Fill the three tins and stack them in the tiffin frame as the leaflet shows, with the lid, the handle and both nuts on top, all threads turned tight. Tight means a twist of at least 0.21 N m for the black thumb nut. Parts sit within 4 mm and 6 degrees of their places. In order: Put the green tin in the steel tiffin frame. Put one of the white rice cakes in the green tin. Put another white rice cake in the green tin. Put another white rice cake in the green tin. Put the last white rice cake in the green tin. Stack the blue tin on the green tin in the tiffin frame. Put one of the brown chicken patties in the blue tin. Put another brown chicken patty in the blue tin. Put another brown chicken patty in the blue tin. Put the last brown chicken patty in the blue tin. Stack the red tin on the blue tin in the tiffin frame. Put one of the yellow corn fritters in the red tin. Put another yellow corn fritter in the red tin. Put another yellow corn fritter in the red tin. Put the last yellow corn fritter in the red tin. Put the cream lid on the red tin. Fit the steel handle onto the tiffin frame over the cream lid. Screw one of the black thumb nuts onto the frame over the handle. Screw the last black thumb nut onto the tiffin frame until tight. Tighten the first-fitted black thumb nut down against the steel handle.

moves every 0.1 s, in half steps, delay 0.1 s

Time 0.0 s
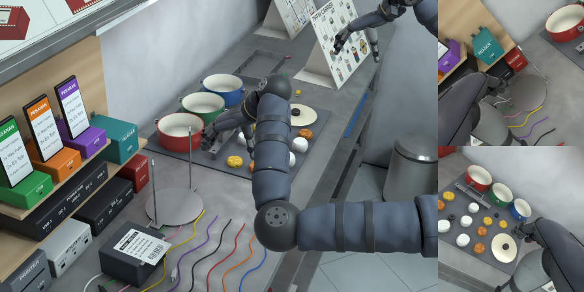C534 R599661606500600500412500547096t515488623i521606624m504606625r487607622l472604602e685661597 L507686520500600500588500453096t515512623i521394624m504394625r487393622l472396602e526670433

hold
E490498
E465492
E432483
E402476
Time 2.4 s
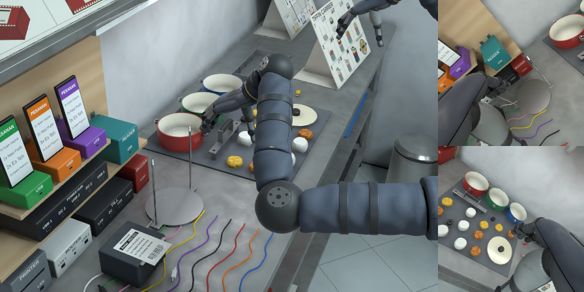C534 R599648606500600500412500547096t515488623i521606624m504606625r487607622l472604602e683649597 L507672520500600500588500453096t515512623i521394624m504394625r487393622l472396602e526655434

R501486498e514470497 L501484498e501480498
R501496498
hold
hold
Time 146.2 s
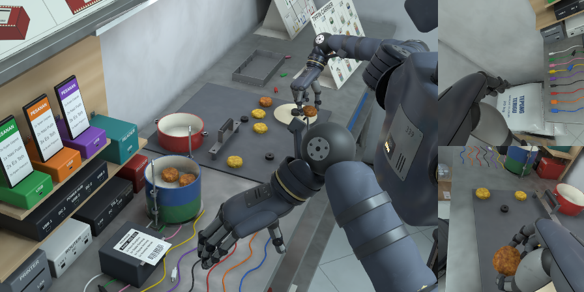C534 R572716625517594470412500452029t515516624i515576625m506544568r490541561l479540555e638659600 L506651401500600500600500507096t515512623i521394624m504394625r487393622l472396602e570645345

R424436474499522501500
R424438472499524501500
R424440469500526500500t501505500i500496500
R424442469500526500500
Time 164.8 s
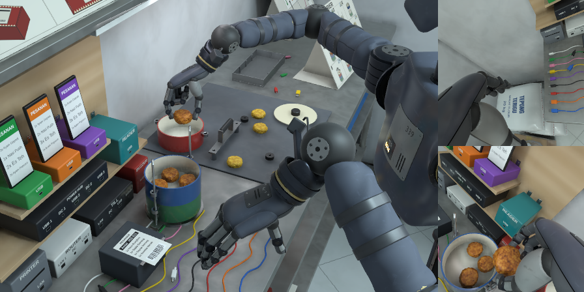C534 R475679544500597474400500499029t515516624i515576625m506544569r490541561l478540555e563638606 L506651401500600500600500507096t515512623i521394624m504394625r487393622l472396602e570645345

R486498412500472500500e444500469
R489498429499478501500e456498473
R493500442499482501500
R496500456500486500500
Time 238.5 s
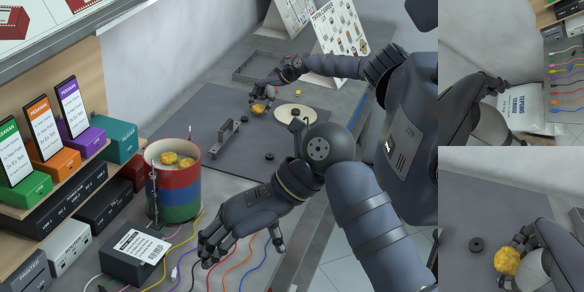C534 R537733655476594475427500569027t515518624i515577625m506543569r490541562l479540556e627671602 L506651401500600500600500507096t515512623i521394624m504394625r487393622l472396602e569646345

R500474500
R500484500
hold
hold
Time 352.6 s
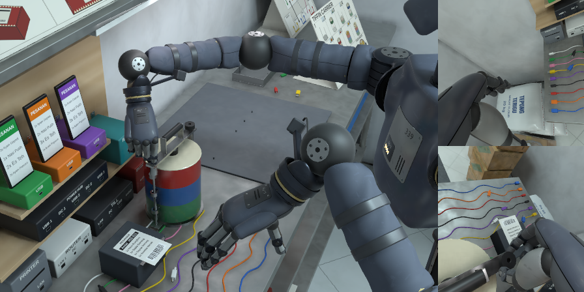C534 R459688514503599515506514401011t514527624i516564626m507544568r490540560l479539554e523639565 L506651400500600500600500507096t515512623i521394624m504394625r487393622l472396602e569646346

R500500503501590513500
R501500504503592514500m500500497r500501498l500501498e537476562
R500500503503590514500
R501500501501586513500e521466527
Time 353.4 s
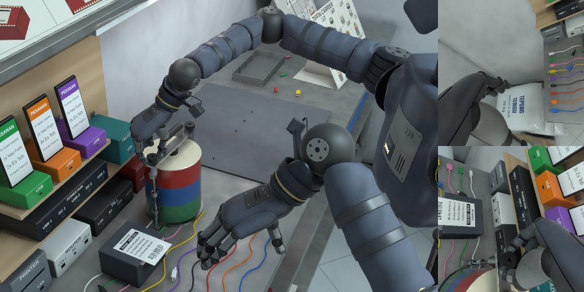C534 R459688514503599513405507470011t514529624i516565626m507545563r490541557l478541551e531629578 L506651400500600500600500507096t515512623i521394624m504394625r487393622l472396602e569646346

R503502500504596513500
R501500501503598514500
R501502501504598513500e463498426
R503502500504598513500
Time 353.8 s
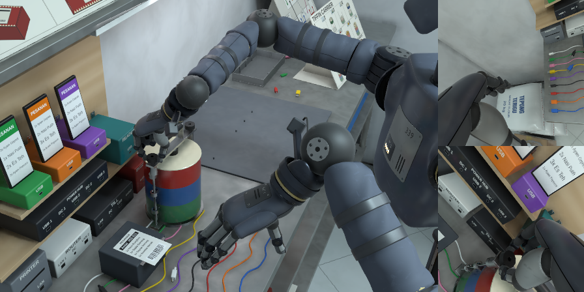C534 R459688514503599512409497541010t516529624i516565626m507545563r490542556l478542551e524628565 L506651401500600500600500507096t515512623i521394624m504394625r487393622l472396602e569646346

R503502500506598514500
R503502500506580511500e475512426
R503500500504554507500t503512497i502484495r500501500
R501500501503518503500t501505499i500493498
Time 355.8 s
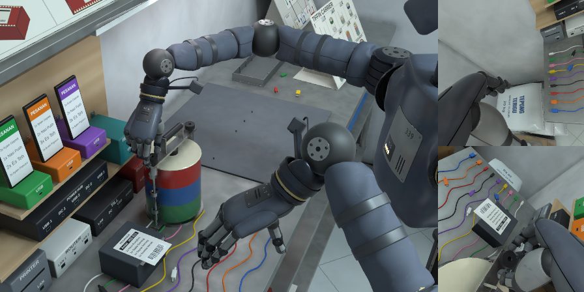C534 R459688514503599514481515403017t515524625i515569626m506543574r490540566l479539560e526638571 L506651401500600500600500507096t515512623i521394624m504394625r487393622l472396602e569647346

R500498497499424490500t500506500i500493500
R503498500499448493500t500506499i500498499
R503498503500472497500t500504499i500495499
Rt500509497i501490497m500501498r500500498l500501498
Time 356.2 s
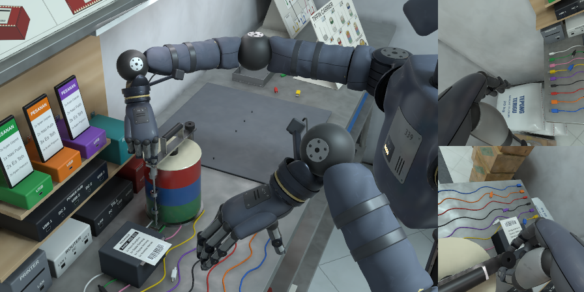C534 R459688514503599514523513404013t516527625i515566626m506543574r490540566l479539560e521640559 L506651400500600500600500507096t515512623i521394624m504394625r487393622l472396602e569647346

Rt500514496i502484496m501500497r500500497l501500497
Rt501515496i503483495m500500497r500500497l501500497
Rt501515496i503483495m500500497r500500497l501501497
R500500500501512501500m500500497r500500497l501500498
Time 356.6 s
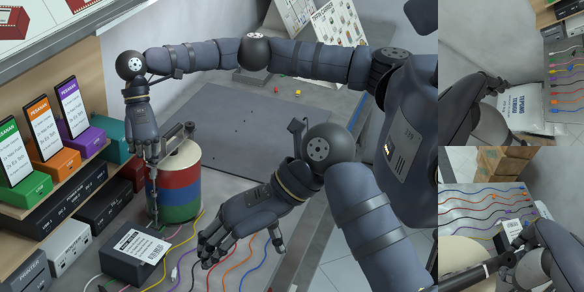C534 R459688514502599514524513404011t515528624i515565626m506544571r490540562l479539556e521640559 L506651400500600500600500507096t515512623i521394624m504394625r487393622l472396602e569647346

R500500500501530504500m500500497r500500497l500500498
R499500501501556507500m500500497r500500497l500500498e528488559
R500500503503580511500
R500500503503592514500t502516495m500500497r500501497l500501498
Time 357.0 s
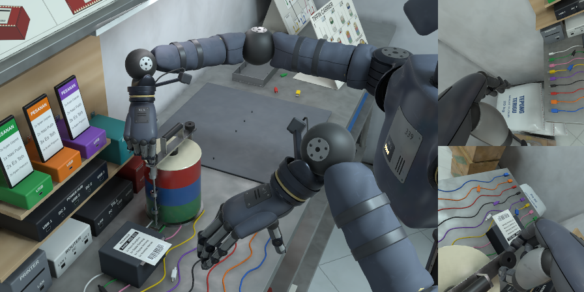C534 R459688514503599515484515402011t515528624i516564626m506544567r490540559l479540553e526637570 L506651400500600500600500507096t515512623i521394624m504394625r487393622l472396602e569647346

R500500503501592516500
R500500503501586513500m500500497l500501498
R500500503501584513500e517464520
R501500501501584513500t501515496m500501498r499501499l500501499
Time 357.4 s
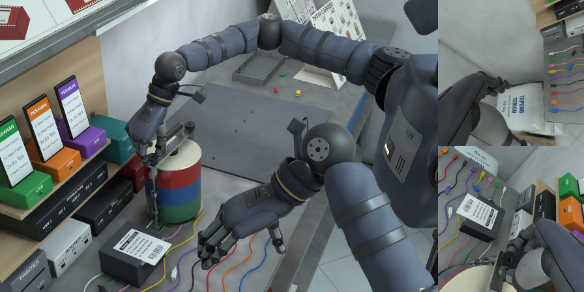C534 R459688514503599514426512434011t516528624i516565626m506544564r490541557l478541551e532632579 L506651400500600500600500507096t515512623i521394624m504394625r487393622l472396602e569647346

R501500501503584511500e496480490
R501500501503588511500
R501500501503592514500r500502499
R501500501503596514500
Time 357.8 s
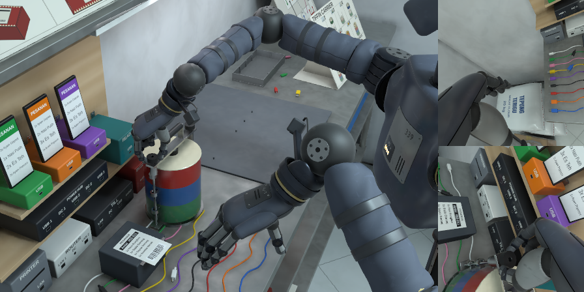C534 R459688514503599513400504493011t515529624i516565626m506545563r490542556l478542551e529628575 L506651400500600500600500507096t515512623i521394624m504394625r487393622l472396602e569647346

R501500501504598513500
R501500501504598513500e462498422
R501500501503598514500
R501500501503594514500
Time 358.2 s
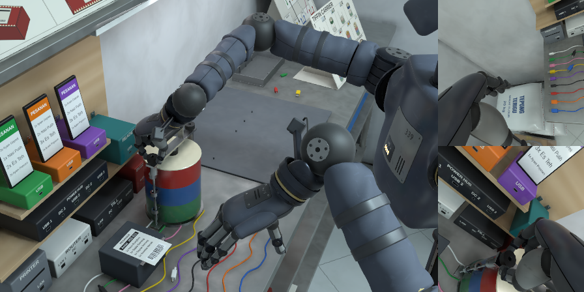C534 R459688514503599513422494562011t515529624i516565626m506545563r490543555l478542551e522629559 L506651400500600500600500507096t515512623i521394624m504394625r487393622l472396602e569647346

R501500501504572510500e478510432
R501500501503544506500t501510498i501486496
R503500503501508501500t500503499i500495499
R503500503500474497500t500499500i500501500
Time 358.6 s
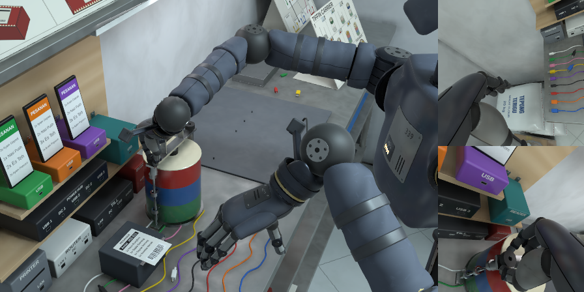C534 R459688514503599513448490585011t515529624i515566626m506545563r490543555l478542551e519630551 L506652400500600500600500507096t515512623i521394624m504394625r487393622l472396602e569646346

R503500503500440492500t500498500i500502500
R501500501500414489500t500497500i501503500e527482572
R500498500499402487500t500496500i501504500
R500498500497400486500t500494500i500505499m500499505r500498504l500498504
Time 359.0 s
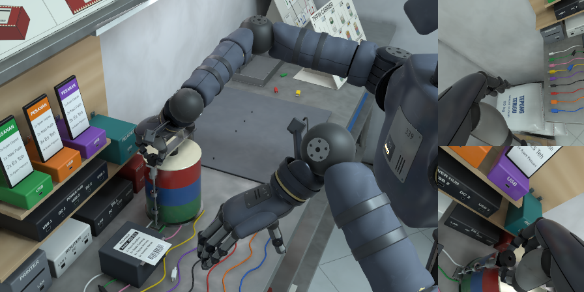C534 R459688514503599515410496543016t515526624i516569626m506545563r490543555l478542551e524628564 L506651401500600500600500507096t515512623i521394624m504394625r487393622l472396602e569647346

R500498500494400486500t500496500i499503499m500499506r500499503l500499503e539502576
R500498500496402487500m500501507r500498506l501498506
R500498500497406489500t500500501m500500506
R500498500496412487500m500500505r500500502l500500503
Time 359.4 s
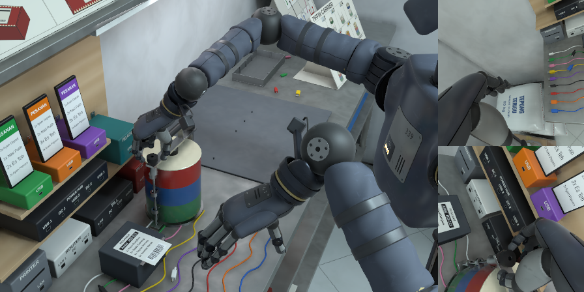C534 R459689514503599515404507473022t515522624i515572625m506544571r490541562l479539557e531630577 L506651401500600500600500507096t515512623i521394624m504394625r487393622l472396602e569647346

R499498499494416489500m500500502r500500502l500500502
R499498499496416490500i500499500m500500502r500500502e504516507
R497498500496416490500
R499498499496416487500r500500502l501500501
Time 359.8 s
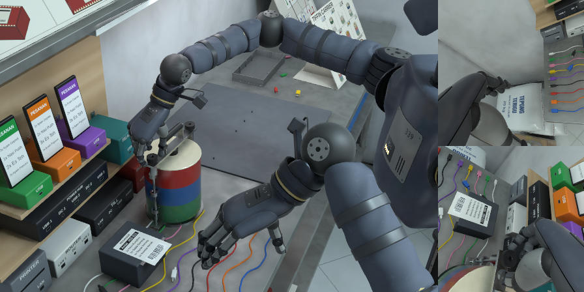C534 R459688514503599515440514421021t515522625i515572625m506544574r490541564l478539559e531634578 L506651401500600500600500507096t515512623i521394624m504394625r487393622l472396602e569647346

R500500500496412487500t500506500i500496500r500499502
R499500499497406489500
R499500499497410489500t500506500i500496500r500500501
R500498497499430490500t500505500i500496500e466504426
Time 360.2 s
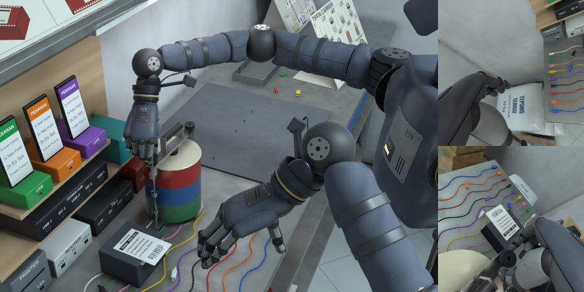C534 R459688514503599514503514401013t515528625i515568625m506544574r490540566l479539559e523640565 L506651401500600500600500507096t515512623i521394624m504394625r487393622l472396602e569647346

R501498499500456494500t500502500i500496500
R501498499500478497500t499500499i500495500
Rt499506498i500497499
Rt500514497i501492498m500500498r500500498l500500498
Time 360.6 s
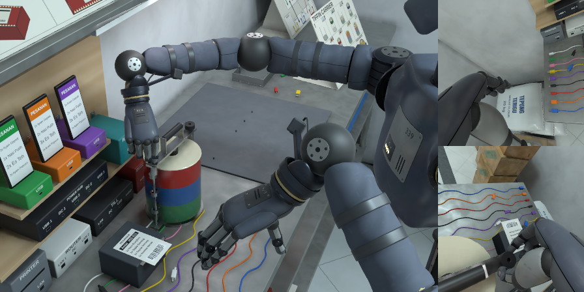C534 R459688514503599514524512404013t516527625i515566626m506544574r490540566l479539559e520639558 L506651401500600500600500507096t515512623i521394624m504394625r487393622l472396602e569646346

Rt501520495i502487496m500500497r500500497
R500498500501504501500i502486496m500500497r500500497l501500497
R500500500501516504500m500500497r500500497
R500502500503536506500t500514496i502488497m500500497r500500497l501501498
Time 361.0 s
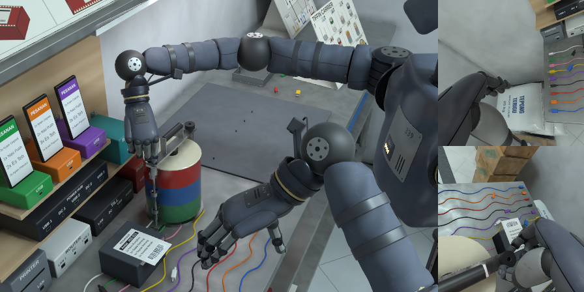C534 R459688514503599514519514403010t516529625i515565625m507544571r490540563l479539556e521639560 L506651400500600500600500507096t515512623i521394624m504394625r487393622l472396602e569646346

R501502501503564508500t500510497i501493498m500500497r500500497l500500498e532488569 Le501500499
R500500503501586513500t500508498i500494499m500500497r500500497l500500498
R500500503501592513500m500500497l500500498
R499502501501590513500t502510497i501491497m500500497r500501498l500501498
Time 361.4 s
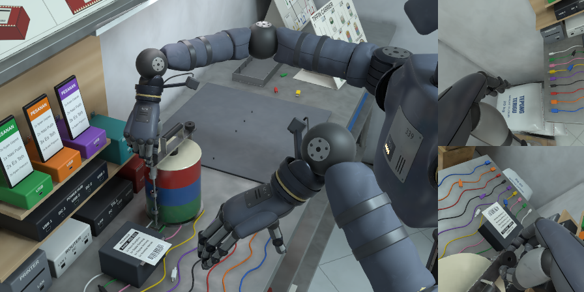C534 R459688514503599515462515409011t515529625i515567626m507544567r490540559l479540554e529636575 L507651401500600500600500507096t515512623i521394624m504394625r487393622l472396602e569646346

R499502501501586513500t502512497i502489497m500500497r500501498l500501498e524468533
R500500500501582513500t502513496i502488496
R500500500503582511500t502515496i502487497m500501498r499501498l500501499
R500502500503586511500t502516495i502485496l500501499
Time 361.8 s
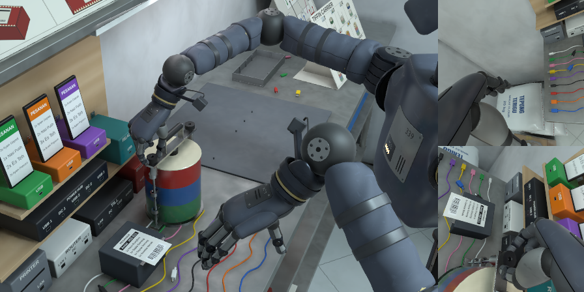C534 R459688514503599514414510449010t515530624i516566625m507544564r490541557l479541552e532630579 L506651400500600500600500507096t515512623i521394624m504394625r487393622l472396602e569646346

R500500500501590513500r500501499
R499500501501594513500r500502499
R499502501503598514500t502513497i501486496
R499502501503598514500t502508498i500490497
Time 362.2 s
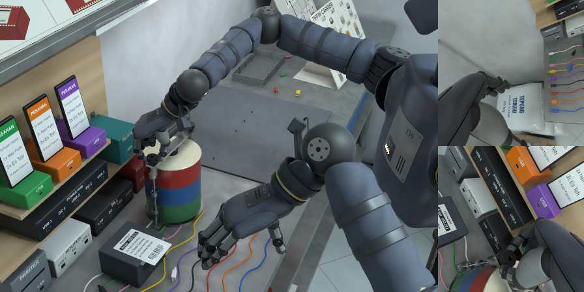C534 R459688514503599513401501517010t515531624i516566625m507545563r490543556l478542551e527628571 L507651400500600500600500507096t515512623i521394624m504394625r487393622l472396602e569646346

R499500501503598514500t502507499i500492498e463498421
R500500503504598513500t503509498i501491498
R500502503504588513500t503511497i502489497
R501504501503564508500t502513497i501488497
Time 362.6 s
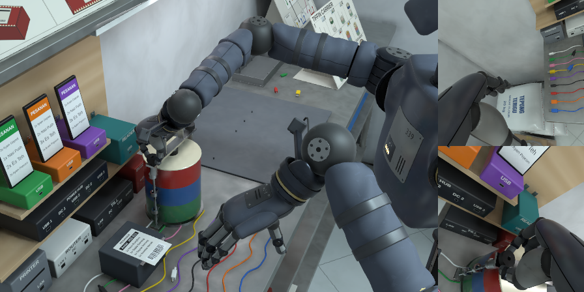C534 R459688514502599513437491577011t515530624i516566625m507545563r490543556l478542551e520630554 L506651400500600500600500507096t515512623i521394624m504394625r487393622l472396602e569646346

R500502503501534504500t501508498i500493498
R500502503500498500500t500501500i500499500
R500502503500464494500t500498500i500501500e510488530
R500502503499430490500t500497500i500502500
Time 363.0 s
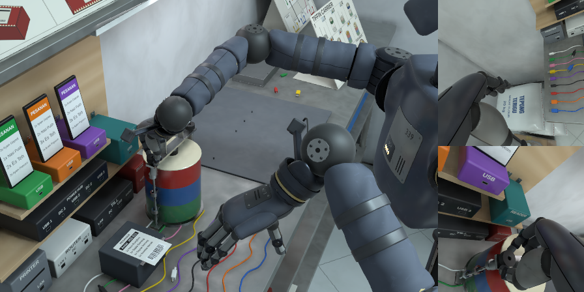C534 R459688514503599514439491579012t516529625i515567626m507545563r490543556l478542551e519630553 L506651400500600500600500507096t515512623i521394624m504394625r487393622l472396602e569646346

R500502503499410487500t500496500i501503500
R500500503497402486500t500494500i501505500m500499502r500499501l500499501e535492584
R500498500496400487500i500503500m500499505r500499502
R501498499496400487500t499497500m500498507r500498506l501498505e539502574
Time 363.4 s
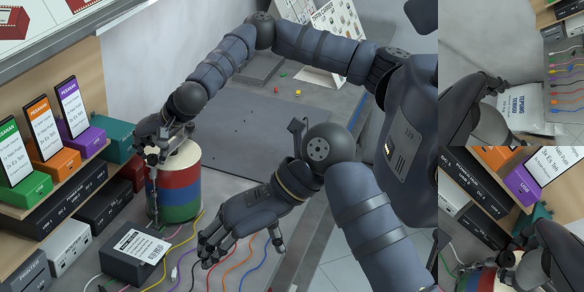C534 R459689514503599514402500521020t516523625i516572625m507544565r490542557l478541552e526628570 L506651401500600500600500507096t515512623i521394624m504394625r487393622l472396602e569646346

R501498499496402487500m500499507r500499504l501499504
R500498500496408487500m499500506r500499507l501498504
R499498499496414490500l501499503
R499498499496416490500r500499503
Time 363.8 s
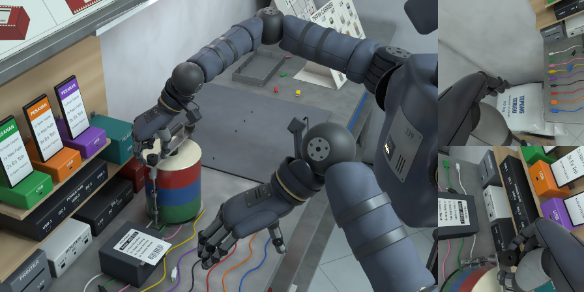C534 R459689514503599515412510454021t515521625i515572625m506543573r490540564l479538557e532631579 L506651401500600500600500507096t515512623i521394624m504394625r487393622l472396602e569646346

R499498499497416489500r500500502
R499498499496416487500l500500501
R499498499496414487500m500500501e477524469
R500500500497410489500t500506500i500495500l500501501 Le499500501
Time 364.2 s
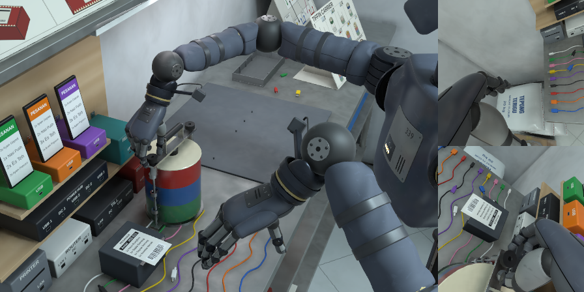C534 R459688514504599515458515411021t515522625i515572625m506543574r490540566l479538559e529636576 L506651401500600500600500507096t515512623i521394624m504394625r487393622l472396602e569646346

R500500500497406489500
R499500499497416489500t500506500i500495500
R499496499497438492500t500505500i500499500
R501496499500462494500t500501500i500498500
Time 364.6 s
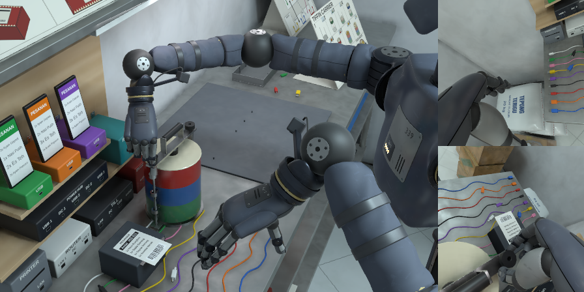C534 R459688514503599514517513402014t515527625i515568626m506543574r490540566l479539559e522640561 L506651400500600500600500507096t515512623i521394624m504394625r487393622l472396602e569646346

R501498501500484497500t500507498i500493498m500501499r500500499
Rt501512496i501487496m500500497r500500497l500500497
Rt501513496i502486496
R500498500t502513496m500500497r500500497
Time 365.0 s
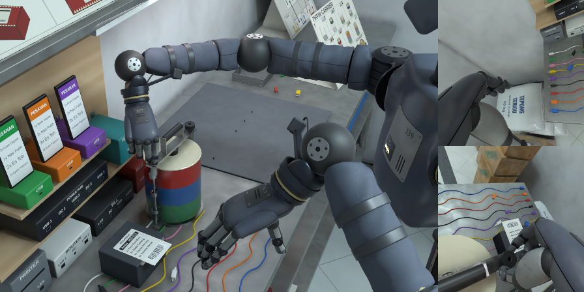C534 R459688514503599514524513404011t515529624i515566625m506543572r490540564l479539557e520640558 L506651401500600500600500507096t515512623i521394624m504394625r487393622l472396602e569646346

R500498500501508501500m500500497r500500497l501501498e504492513
R501500499501522504500t502514496i502486496m500500497r500500497l501501498e510492530
R501500499501544507500m500500497r500500497l501501498
R500500500503572511500t501515496m500500497r500500497l500500498
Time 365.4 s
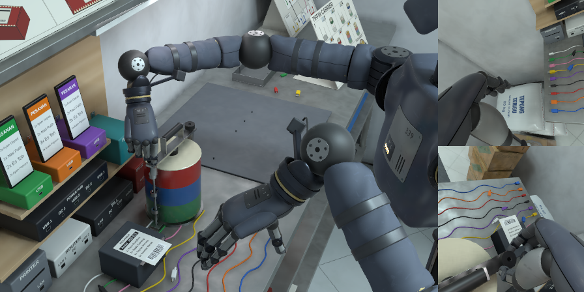C534 R459688514503599514506514401011t515528624i516565625m506543568r490540560l479540554e523639564 L506651400500600500600500507096t515512623i521394624m504394625r487393622l472396602e569646346

R501500501504588513500m500500497l500500498e538482575
R501500501501590513500t501516496m500500497r500501497l500500498 Le499500501
R501500501501588513500i501486496l500501498e530470544
R500500500501586513500t502516496m500501498
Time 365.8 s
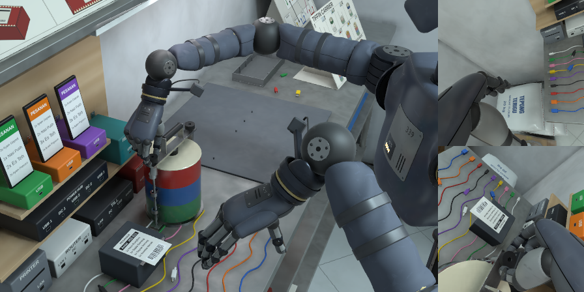C534 R459688514503599515443514419011t515529624i516566625m506543564r490541557l479541552e530634578 L507652401500600500600500507096t515512623i521394624m504394625r487393622l472396602e569647346

R500500500501584513500r499501499
R501500501501584513500
R500500500501586513500
R500502500501592513500
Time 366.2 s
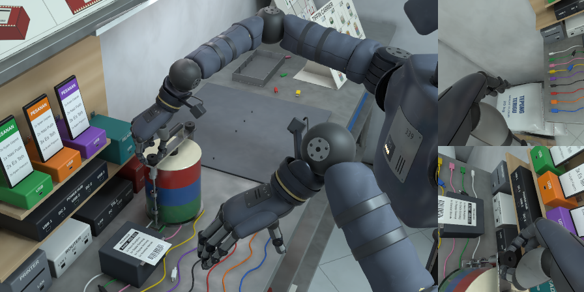C534 R459688514503599514405507469010t515530624i515566625m506544563r490542556l478541551e531629578 L506651400500600500600500507096t515512623i521394624m504394625r487393622l472396602e569647346

R499500501501596513500
R499500501503598514500
R499502501503598514500t501513496i502484495m500501500r500501499e462496425
R499500501503598514500
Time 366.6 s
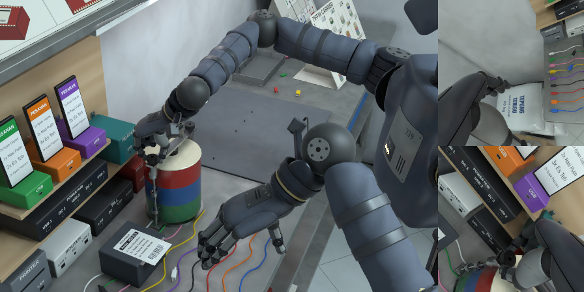C534 R459688514502599513408497540010t515530624i515566625m506545563r490542556l478541551e524628565 L506651400500600500600500507096t515512623i521394624m504394625r487393622l472396602e569647346

R500500503504598513500
R501502501504582510500e476510428
R501500501503556508500i503485496
R503500503501520504500t500506498i501493498
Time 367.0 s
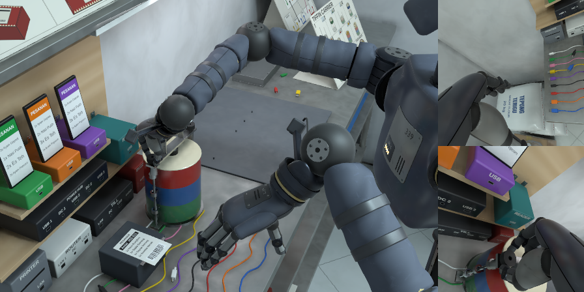C534 R459688514502599513447490584010t515530624i515566625m506545563r490543556l478541551e519630551 L506651400500600500600500507096t515512623i521394624m504394625r487393622l472396602e569647346

R503500503501486499500t500499500i499500500
R501500504501454493500t500498501i499501500
R500500503500424489500t500497501i500502500e522486565
R499500501496406487500t500496500i500504500
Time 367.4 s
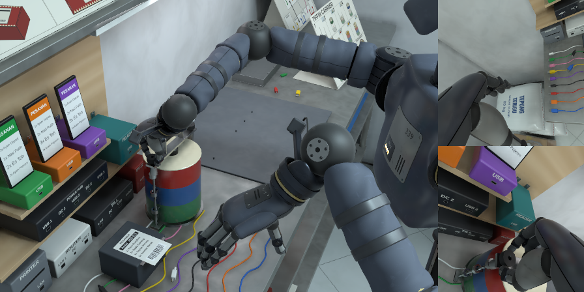C534 R459689514503599514424493565014t515527624i515568626m506545563r490543556l478541551e521629558 L506651400500600500600500507096t515512623i521394624m504394625r487393622l472396602e569647346

R501500501496400487500e538492586
R501498501497400486500t500497500
R501498499497402486500m500499504r500498502l500499502
R500498497496404487500t500498500m500500506r500498506l500498505e532510555
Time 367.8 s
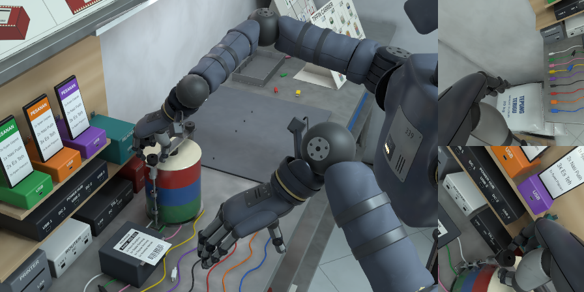C534 R459689514504599515400504497020t515524624i515572626m506545564r490542556l478541551e529629574 L506651401500600500600500507096t515512623i521394624m504394625r487393622l472396602e569647346

R499498499494408489500m500500506r500500505l500499504
R499498499496414490500r500500503
R499500499496416490500t500499500m500500502r500500502l500500502
R499498499496416490500m500500502r500500502
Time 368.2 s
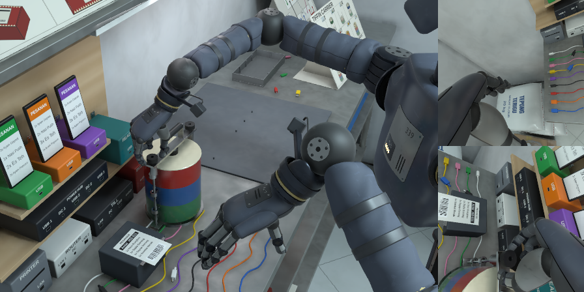C534 R459689514503599515423512437021t515522624i515572626m506545570r490541562l478540556e532632579 L506651401500600500600500507096t515512623i521394624m504394625r487393622l472396602e569646346

R499498499497416489500m500500502r500500502
R499500499497414489500t500501500i500497500m500499504r500499504l501499503e473540465
R500500500497408486500t500505500i500494500r500499503
R500502500497406486500i500494500
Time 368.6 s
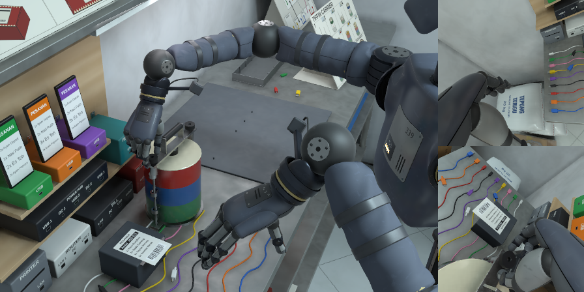C534 R459689514503599515479515403018t515524624i515570626m506544574r490540566l479539559e526640572 L506651401500600500600500507096t515512623i521394624m504394625r487393622l472396602e569646346

R500498497497422489500t500504500i500493500
R501498499499444493500t500504500i500498499
R500496500500470497500t499500500i501497499
R501498501500490500500t499506499i501492498m500500499r500500499l500501499
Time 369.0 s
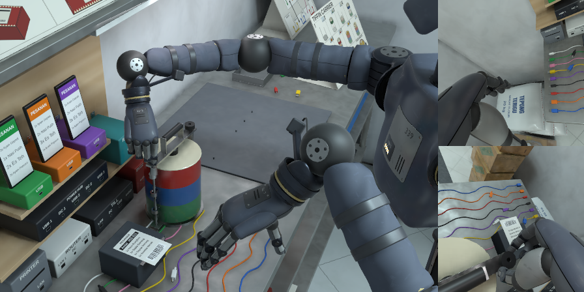C534 R459688514503599514523513404013t516526625i515566625m506544574r490540566l479539560e521641559 L506651400500600500600500507096t515512623i521394624m504394625r487393622l472396602e569646346

R501498501500498500500t500512497i502486497m500500497r500500497l501500497
Rt501516495i503483495l501500497
Rm500500497r500500497l501500497
R500500500501512501500t501516496i502483495m500500497r500500497l501500497
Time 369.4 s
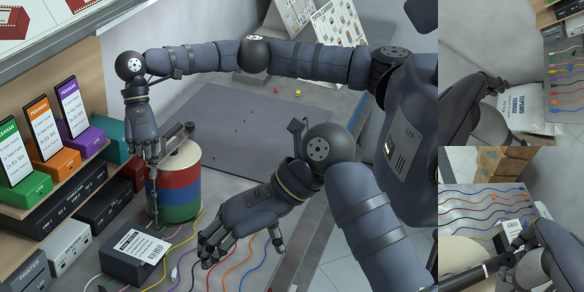C534 R459688514503599514524513404011t515528624i516564625m506544571r490540563l479539556e521641558 L506651400500600500600500507096t515512623i521394624m504394625r487393622l472396602e569646346

R501500501501526504500t501516496m500500497r500500497
R500500503503552508500m500500497r500500497l500500498e524492561
R499502504503580511500t503517495m500500497r500501497l500500498
R500502503501592513500
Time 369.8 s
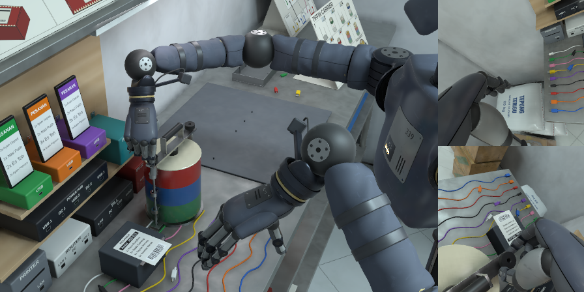C534 R459688514503599515486515402011t514528624i515564626m507544567r490540559l479539553e526640570 L507651400500600500600500507096t515512623i521394624m504394625r487393622l472396602e569647346

R500500503501592513500m500500497r500501498l500501498
R500500503501588513500e527472541
R501502504503586514500
R503502503504586513500m500501498r499501499l500501499
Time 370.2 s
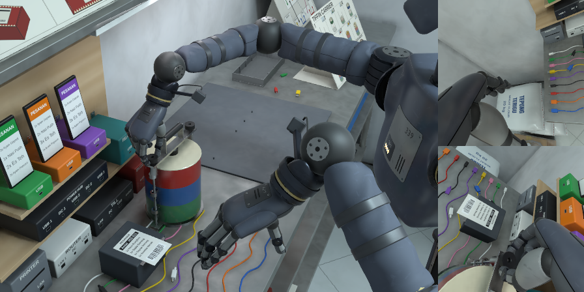C534 R459688514503599514427512433011t515528624i515564626m507544564r490541557l479540552e532635579 L506651400500600500600500507096t515512623i521394624m504394625r487393622l472396602e569646346

R503502503503586511500
R501502501503588511500
R501502501504594513500t503514496r500502499l500501500
R501502501504598513500
